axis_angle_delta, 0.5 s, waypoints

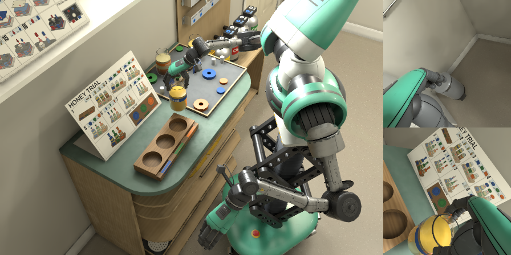R 458 -223 991, -1 -1 -100, 100 1 -1, 55, tips 16 11 125, 24 82 126, 5 81 125, -10 43 56, -22 42 51. L 351 454 970, -1 2 -100, -82 -57 0, 96, tips 15 12 123, 21 -106 124, 4 -106 125, -12 -107 122, -28 -104 102. Base. Camera 447 1001 2083, -3 -67 -74, -100 5 -1

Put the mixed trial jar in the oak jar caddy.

right position: 5.0 12.0 0.8; rotation: 0.02 -0.07 1.00 8.1; gripper: 4.0; thumb: 0.4 4.8 -1.6; index: -0.3 -2.6 -0.6; middle: 0.1 -2.5 -0.8; ring: 0.0 0.0 0.0; little: 0.0 0.0 0.0
left position: -0.1 0.0 0.0; rotation: -0.88 -0.46 -0.09 0.1
base: 0.0 0.0 0.0
